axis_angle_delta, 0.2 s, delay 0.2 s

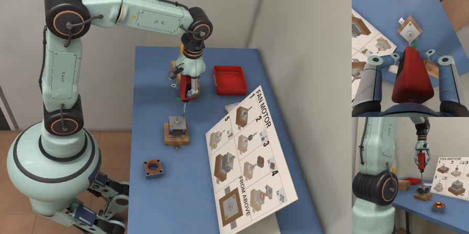R 346 142 233, -2 1 -100, -43 90 2, 40, tips 0 -24 145, 25 15 146, -26 14 146. Base. Camera 356 -683 998, -3 67 -74, 99 12 7

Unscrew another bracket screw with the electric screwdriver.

position: 0.0 0.0 -0.8; gripper: 2.4; thumb: 0.0 2.3 -1.1; index: -3.2 -1.8 -1.9; middle: 3.4 -1.8 -1.9
